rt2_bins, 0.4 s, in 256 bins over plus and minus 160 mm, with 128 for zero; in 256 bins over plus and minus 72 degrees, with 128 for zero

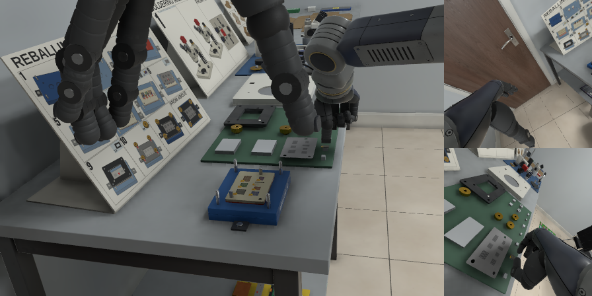R 337 -291 28, 0 1 -100, 0 -100 -1, 2, tips 18 34 106, 18 60 108, 7 44 74, -10 40 66, -21 39 60. L 362 290 302, 0 0 -100, -100 0 0, 96, tips 15 12 123, 21 -106 124, 4 -106 125, -13 -107 122, -28 -104 102. Base. Camera 272 521 390, 30 -86 -41, -95 -29 -9

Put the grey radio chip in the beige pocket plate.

0 128 127 121 128 128 128 248 128 128 128 128 128 128 128 128 128 128 128 128 128 128 128 128 128 128 128 128 128 0 128 128 128 128 128 128 128 128 128 128 128 128 128 128 128 128 128 128
